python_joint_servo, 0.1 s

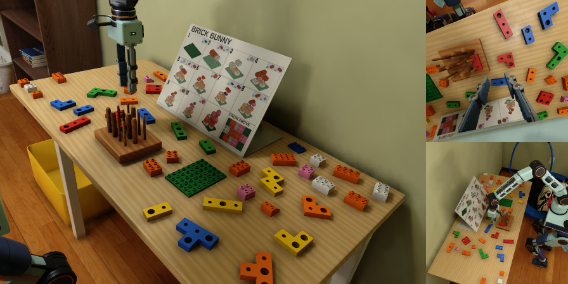R joints -21 39 20 87 -15 57 42, 481 313 140, -1 -1 -100, -6 100 -1, 43. Torso joints 293. Base. Camera 119 -584 539, 52 67 -53, 81 -58 7
arm.servo_j([-0.369, 0.681, 0.348, 1.527, -0.260, 0.994, 0.727])
arm.gripper.move(0.043)
torso.move(0.293)
base.move(0.000, 0.000, 0.000)

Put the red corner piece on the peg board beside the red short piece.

arm.servo_j([-0.425, 0.794, 0.367, 1.418, -0.309, 0.998, 0.791])
torso.move(0.294)
